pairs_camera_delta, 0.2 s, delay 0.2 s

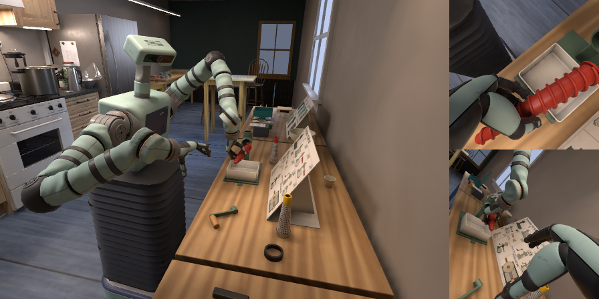R -92 44 796, 28 69 67, 66 -65 39, 81, tips 13 -10 103, 18 89 104, 3 90 105. L 78 28 1133, 70 63 35, 71 -52 -48, 20, tips 16 -23 104, 24 -58 105, 4 -55 106. Base. Camera 598, 2 -93 -37

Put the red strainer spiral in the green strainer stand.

R: position x=+0 y=+0 z=+0 thumb thumb_x=+0 thumb_y=+0 thumb_z=+0 index index_x=+0 index_y=+0 index_z=+0 middle middle_x=+0 middle_y=+0 middle_z=+0 | L: position x=+7 y=-12 z=+31 rotation rx=+1.1 ry=+0.6 rz=-0.1 grip=-15 thumb thumb_x=+2 thumb_y=-38 thumb_z=-22 index index_x=-6 index_y=+22 index_z=-8 middle middle_x=+1 middle_y=+18 middle_z=-9 | base forward=+0 left=+0 turn_left=+0.0
